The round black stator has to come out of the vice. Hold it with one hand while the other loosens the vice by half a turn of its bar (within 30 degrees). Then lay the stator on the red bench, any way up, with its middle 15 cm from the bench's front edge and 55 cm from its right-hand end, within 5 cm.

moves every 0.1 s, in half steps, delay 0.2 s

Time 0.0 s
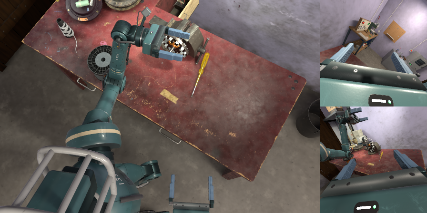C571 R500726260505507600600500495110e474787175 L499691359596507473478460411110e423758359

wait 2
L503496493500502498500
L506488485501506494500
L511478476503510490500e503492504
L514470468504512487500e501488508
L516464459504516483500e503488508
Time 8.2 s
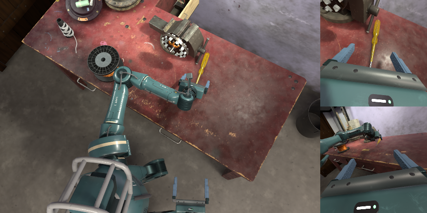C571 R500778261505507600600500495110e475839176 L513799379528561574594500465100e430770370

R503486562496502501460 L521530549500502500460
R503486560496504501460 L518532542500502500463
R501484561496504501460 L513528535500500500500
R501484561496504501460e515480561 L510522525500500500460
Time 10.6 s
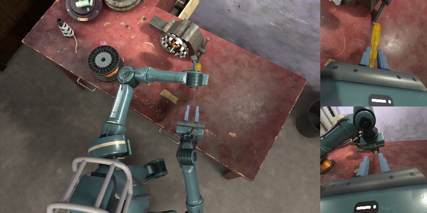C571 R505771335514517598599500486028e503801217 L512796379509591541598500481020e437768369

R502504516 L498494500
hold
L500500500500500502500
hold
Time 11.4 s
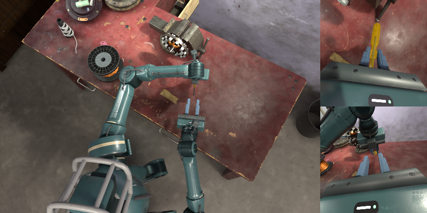C571 R506773341514517598599500486028e503796220 L511794379504595531599500486020e438767368

R503514550e492464531
R503508534e495470523
R502504516
R501502506
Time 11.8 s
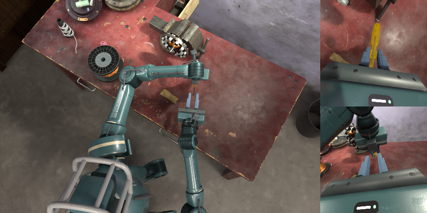C571 R506776350514517598599500486022e502791225 L511794379504595531599500486020e438767368

hold
R500498500500500500478
hold
hold
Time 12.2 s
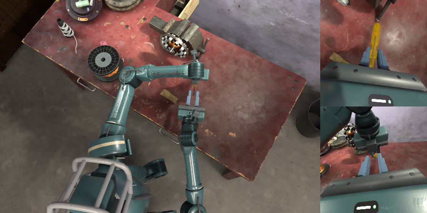C571 R507776352514517598599500486022e502789226 L511794379504595531599500486020e438767368

hold
hold
hold
hold
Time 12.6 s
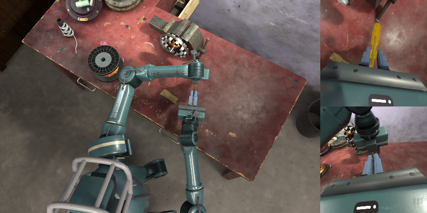C571 R507776352514517598599500486006e502789227 L511794379504595531599500486020e438767368

hold
L500500500500500500520
hold
hold
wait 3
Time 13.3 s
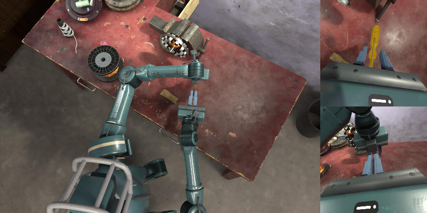C571 R507776352514517598599500486006e502789227 L511794379504595531599500486040e438767368

L499488496
L499468490
L490456489501498494494
L479456493504494483500
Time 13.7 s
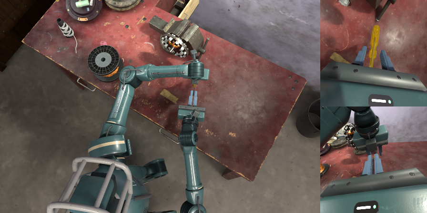C571 R507776352514517598599500486006e502789227 L511792378504595531599500486040e438766368

L466466503506490475500
L461478512508488471500
L460488518508488469500
L460492520507486467500
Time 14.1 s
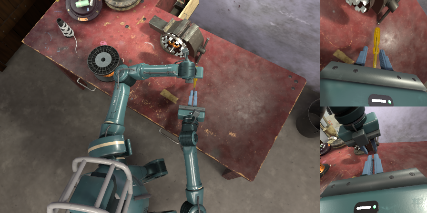C571 R507776352514517598599500486006e502789227 L506784378516593535599487491034e432765369

L465494523509486462500
L473494526510484460500
L482494527510482456497
L488496528511482452500
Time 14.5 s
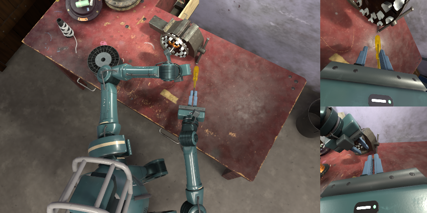C571 R507776352514517598599500486006e502789226 L498782382535583543592461499034e413767371

L490494528511482452500
L490492528511482452500e430504480
L488490528513480450500e436506479
R500500500 L484488529513480450500e444506478
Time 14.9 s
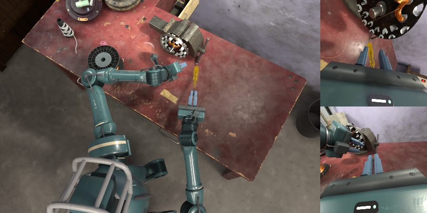C571 R507776352514517598599500486006e502789227 L495781388554563556573432506031e395766367

L480486527513482450500
L475486526513482452500
L467484523511480452500
L459482522513480450500
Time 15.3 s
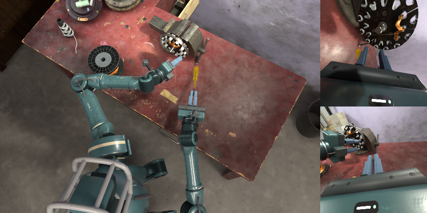C571 R507776352514517598599500486006e502789226 L491778394564535569542410506031e383767362

Re500500500 L454484521511482452500e464526477
L460486514510486460500e473530480
L471490508506490475500
L486496504503496490500
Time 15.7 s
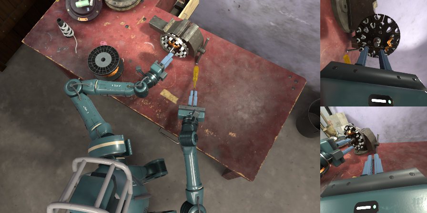C571 R507776352514517598599500486006e502789226 L482776398561507579508400502031e374771357

hold
hold
hold
L511498521
L522498541
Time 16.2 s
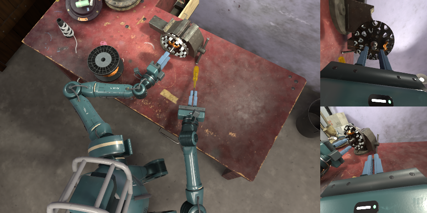C571 R507776352514517598599500486006e502789226 L480775399559500581500400500031e372773355

L529500544
L523500533
L513498518
hold
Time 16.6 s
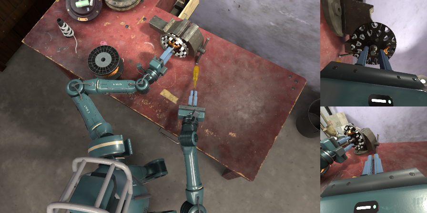C571 R507776352514517598599500486006e502789226 L483774406559501581500400500031e376773358

L502500500
L502502498500500500469
L500500500
hold
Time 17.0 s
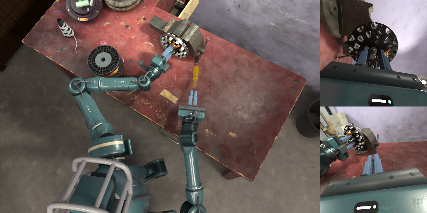C571 R507776352514517598599500486006e502789226 L485774408559500581500400500031e378772359

hold
hold
hold
hold
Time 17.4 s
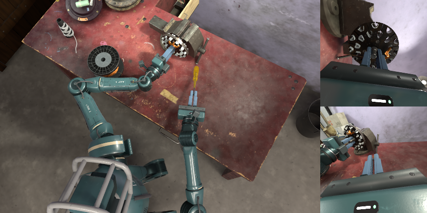C571 R507776352514517598599500486006e502789226 L485775408559501581501400501016e378772359

hold
R501502506
R502504512
R502508512
R503510506
R506516501498500500500
R508522499
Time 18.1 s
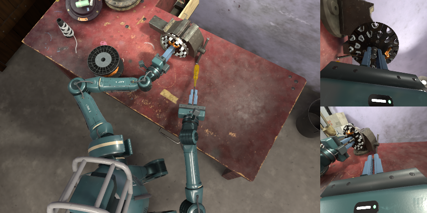C571 R507777354514517598599500486006e501789228 L485775408559501581501400501016e378772359

R510530499
R510540499
R510550501
R512556502
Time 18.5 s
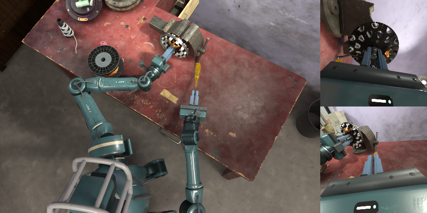C571 R509781354514517598599500486006e501790227 L485775408559501581501400501016e378772359

R513556504
R513550506
R514538510
R512522512 L498494500
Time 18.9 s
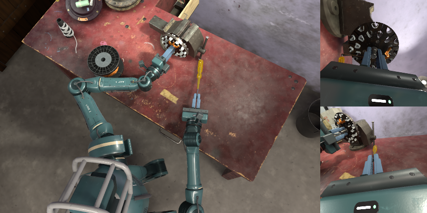C571 R511791354514516598599500486006e499795226 L485775408559501580501400501016e378772359

R509512507
R505510505
hold
R500502502
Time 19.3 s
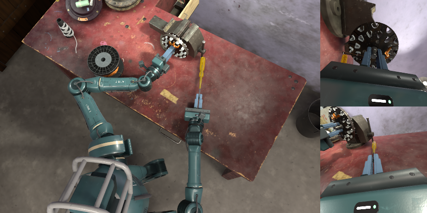C571 R514797356514516598599500486005e498795227 L485776408559503580502400502017e378772359

hold
hold
R501502508498498500500
R502500514e504466512
R498498514e510448513
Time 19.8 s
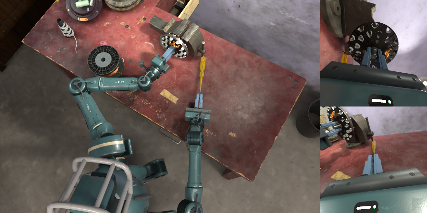C571 R514798356514516598599500486005e498795228 L485776408559503580502400502016e378772359

R497498508498498500500e514442510
R496498503498496500500e513452504
hold
hold
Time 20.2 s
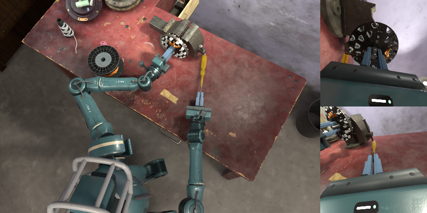C571 R515798358514517598599500486005e500787230 L485776408559503580502400502016e378772359

hold
R495502491496500499500 L500484500
R497504480492502497500 L500480500
R502512473485508494500 L500472500
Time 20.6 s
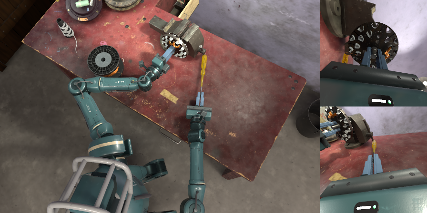C571 R516798358513517598599500487005e501785230 L485776408559503580502400502016e378772359

R505518475480514489500 L498470500
R498526488476516487500 L498466498
R496532501476516487500 L498466498
R495526505483510492500e493468521 L498464498
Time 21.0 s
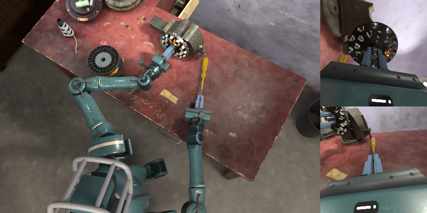C571 R515800354519524595598493482006e502788226 L485773408559504581502400503017e378772359

R498520500490504497516e504454514 L500460500
R501510496494502499500e507462503 L500452498
R497500494 L501446496
R490480485 L507444489506504497500
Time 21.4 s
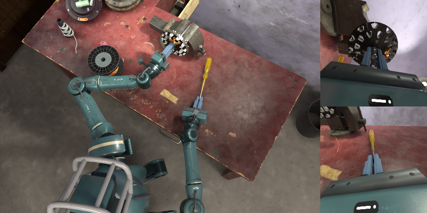C571 R515805354528533590596485476009e501785230 L485768408559503581502400503017e378771359

R487460467 L517446477504510497500
R485444450501500504500 L528450458502520500500
R485436439501500510514 L538456440500526502500e509502507
R491438435504500526500e540466442 L542464429500530502500
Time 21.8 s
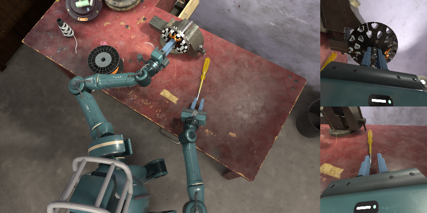C571 R514802351529534590596484475022e504781227 L487759406562503579503400502017e379771360

R495450438504498542500e536470438 L542470425500530502500
R502460443504498554500 L538478424499530504500
R505470451505500560500 L533484422497528507500
R510476454505500564500 L527492421493526509500
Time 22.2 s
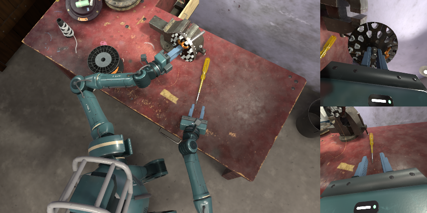C571 R512790338522537590597502475036e512775214 L495753392577509564508400504017e382770362

R510478458503500566500 L521496424494522513500e522502513
R510480460504500568500 L514504427492520517500
R509482464506500570500 L508506430493520519500
R507484467506500572500 L503512433491518522500
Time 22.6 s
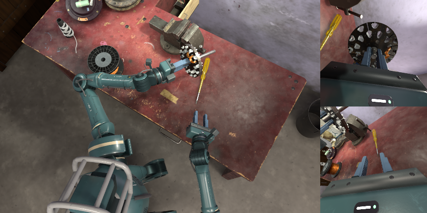C571 R514785328504541591585546476036e516776204 L502753376586521547520402508017e386769364

R506484473506498570500 L497514436491514522500
R503484479504498570500 L491516439491512522500
R502486484504500572500 L487516439489512524500
R501486490506500570500 L481514440490512526500
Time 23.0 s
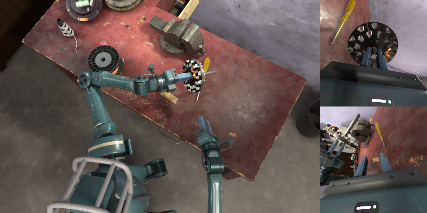C571 R516781321484534593551583479036e516784199 L503758361585541533540409511017e392767366

R500488498506500570500 L480512442489512524500
R495490505504500570500 L480508448493510519500
R493492509504500568500 L482502462494508513500
R495492511506500570500 L489496477497504507500
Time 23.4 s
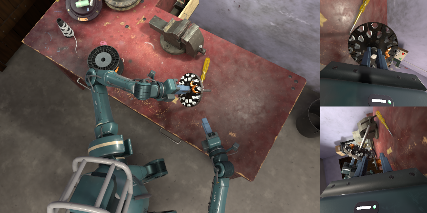C571 R516778319470517594501598482036e514793199 L500763348576561520560421514017e400766369

R496492513506500568500 L495494495
R497492510504500558500
R497494508502500544500
R501496504502502526500
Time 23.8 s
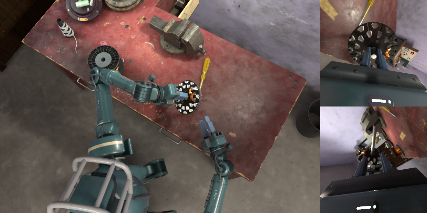C571 R515777322466497594452586485036e509801203 L497764343572568515567427513017e404766369

hold
R498498498
hold
hold
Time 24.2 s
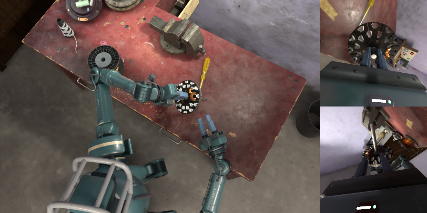C571 R515776323468489594434574486036e507804204 L497764343572568515567427513017e404766369

hold
hold
R498498498
hold
R500498498
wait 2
R491498520500500502496
R482498541499500504500
R472498561497502505500
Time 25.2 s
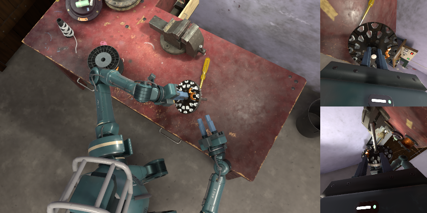C571 R515776323468489594434574486036e507804204 L497764343572568515567427514017e404766369

R470500571495504507500
R469500569
R474498560499502504500
R481498547
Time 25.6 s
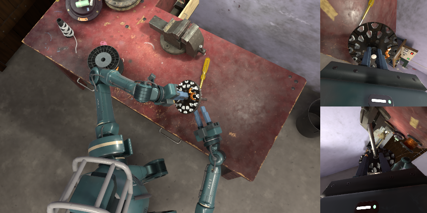C571 R510776334469490595431571485032e505801213 L497764343572568515567427514017e404766369

R487496534
R495496519
hold
R500498498 L500492498
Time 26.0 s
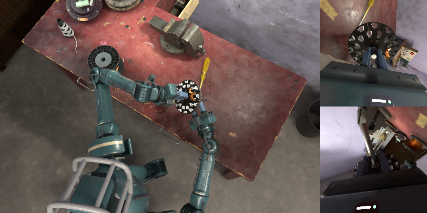C571 R506776345470490595430570485032e500798223 L497764343572568515567427514017e404766369

R498498498500500500468
hold
hold
hold
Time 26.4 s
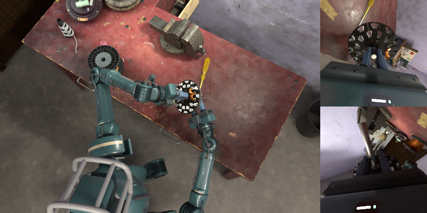C571 R506775346470490595430570485030e500797224 L498764343572568515567427514017e404766369

hold
hold
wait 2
L500496500499500496514
hold
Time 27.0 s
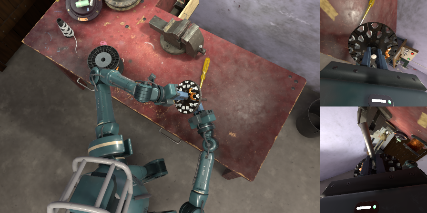C571 R506775346470490595430570485014e500797224 L497765343571568515567427514017e404766369

L500498498
L500500498502500498500
L493496497
L483486494
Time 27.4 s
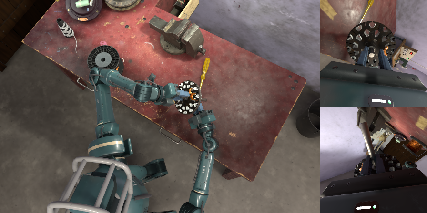C571 R506777346470491595430570485014e500797224 L498764343572567515566426514030e404766369

L473476496
L464470499502500502500
R499490496503500495500 L469476525511502508500
R501492492506500483500 L487494564527506518500
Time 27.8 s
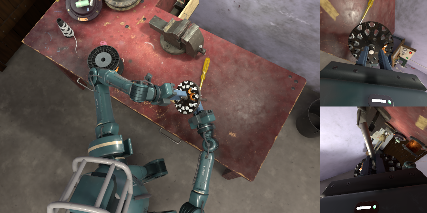C571 R506776346470491595431571485014e500797224 L494761343573567516566426513031e403766369

R500494486508498469500 L503510594536508525500
R499496482512498458500 L509514604538508527500
R497494482513498452500 L513512601540508527500
R497496482513496448500 L518516596540508527500
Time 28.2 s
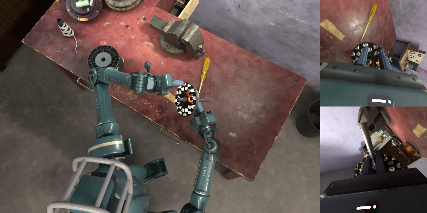C571 R506776344467494594446583487014e501797223 L492760358564572527576435497031e403765369

R501496480513498448500e505506491 L527518591540508527500
R501496480515498449500e505508489 L534520584542508526500
R499496480513496452500e505504489 L539520575540508527500
R499496480513496450500e508498489 L544520570540508527500
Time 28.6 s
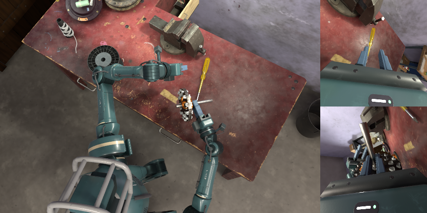C571 R506777340464500593484599494014e503797220 L496763378551573544586455475031e408766370

R501498482513498452500 L549520562540508525500
R499498482515498449500 L553518557540508525500e546498497
R499496480513498450500 L550514551535508521500e544498500
R501496480513498450500 L542504540529508516500
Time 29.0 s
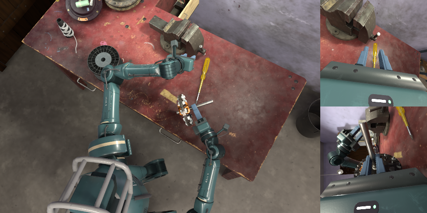C571 R506778336463506593525597503014e505797217 L506768393540567562590482461031e417766371

R501496480513496450500 L530504526520506511500
R501498482513496450500 L514500510511502505500
R501494482513498450500 L502498500504500501500
R501494482513498450500
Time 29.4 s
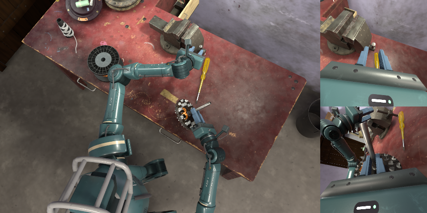C571 R506779332465513593561578512014e507797213 L514769401536559572590500456031e425766370

R503496479513496448500
R503498479513496448500
R503496479515496447500
R501494482515498449500
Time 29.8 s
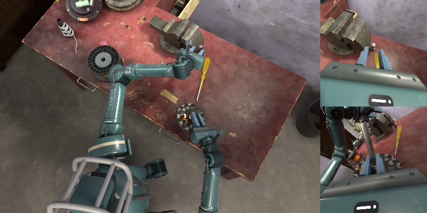C571 R507779328469519593587545519014e509796209 L514769401536559573590501456031e426766370

R502494484512498454500
R500494486508498460500
R501494490508498475500
R501494494
